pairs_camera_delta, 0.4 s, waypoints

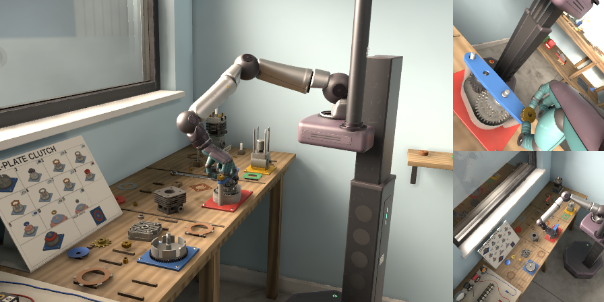R -19 102 1599, -1 96 28, 100 3 -7, 13, tips 17 27 107, 18 64 108, 6 45 63, -10 43 56, -22 42 51. Base. Camera 618, 1 -97 -26

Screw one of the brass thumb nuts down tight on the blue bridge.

position x=-4 y=+1 z=+3 rotation rx=-1.0 ry=+58.9 rz=+15.9 grip=-13 thumb thumb_x=+1 thumb_y=+11 thumb_z=-5 index index_x=+1 index_y=-10 index_z=-5 middle middle_x=+0 middle_y=+0 middle_z=+0 ring ring_x=+0 ring_y=-1 ring_z=+0 little little_x=+0 little_y=+0 little_z=+0 | base forward=+0 left=+0 turn_left=+0.0
